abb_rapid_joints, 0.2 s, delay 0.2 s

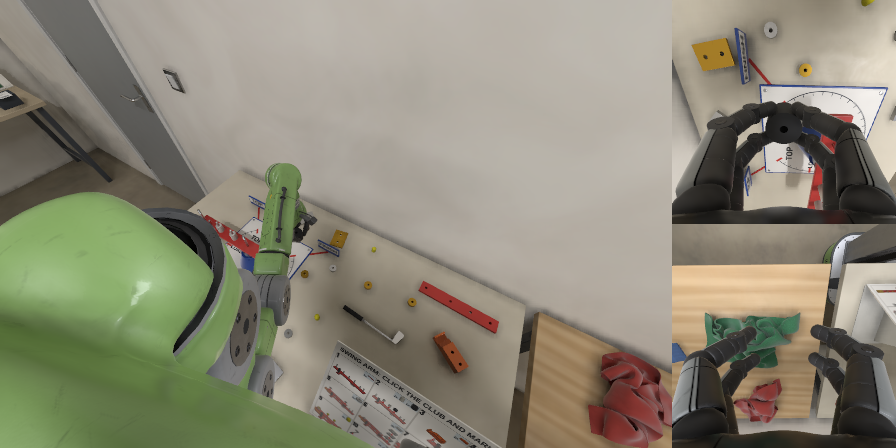R joints 85 -37 92 57 122 146 -53, 112 -549 243, 0 0 -100, 0 100 0, 60, tips 18 -38 146, 18 38 146, -18 38 146, -18 -38 146. L joints 30 -17 73 49 49 -132 18, 443 399 182, 1 -1 -100, -100 2 -1, 14, tips 19 14 145, 18 -15 145, -18 -15 145, -18 15 145. Torso joints 830. Base. Camera 96 38 869, 52 31 -79, 51 -86 0
T_ROB_R: MoveAbsJ [85.0,-37.3,92.1,56.9,121.6,145.7,-53.4], vmax, fine, tool0;
T_ROB_R: g_MoveTo 59.6;
T_ROB_R: Set_thumb [18.4,-37.8,146.4];
T_ROB_R: Set_index [18.4,37.7,146.2];
T_ROB_R: Set_middle [-18.4,37.7,146.2];
T_ROB_R: Set_ring [-18.4,-37.9,146.5];
T_ROB_L: MoveAbsJ [29.6,-17.1,73.0,48.9,49.1,-132.0,18.0], vmax, fine, tool0;
T_ROB_L: g_MoveTo 13.6;
T_ROB_L: Set_thumb [18.7,14.4,145.2];
T_ROB_L: Set_index [18.4,-15.2,145.3];
T_ROB_L: Set_middle [-18.4,-15.1,145.2];
T_ROB_L: Set_ring [-18.4,14.9,145.3];
Set_torso [830.2];
Set_base [0.0,0.0,0.0];

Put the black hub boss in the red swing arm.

T_ROB_R: MoveAbsJ [85.0,-37.8,93.3,56.0,121.9,145.3,-53.0], vmax, fine, tool0;
T_ROB_R: g_MoveTo 59.9;
T_ROB_R: Set_thumb [18.4,-37.6,146.4];
T_ROB_R: Set_index [18.4,38.1,146.2];
T_ROB_R: Set_middle [-18.4,38.1,146.2];
T_ROB_R: Set_ring [-18.4,-38.1,146.2];
T_ROB_L: MoveAbsJ [43.4,-12.2,72.6,47.5,52.8,-138.0,8.2], vmax, fine, tool0;
T_ROB_L: g_MoveTo 0.0;
T_ROB_L: Set_thumb [17.8,3.1,140.2];
T_ROB_L: Set_index [18.4,3.2,137.3];
T_ROB_L: Set_middle [-18.4,3.4,137.2];
T_ROB_L: Set_ring [-18.4,-4.9,136.4];
Set_torso [828.3];
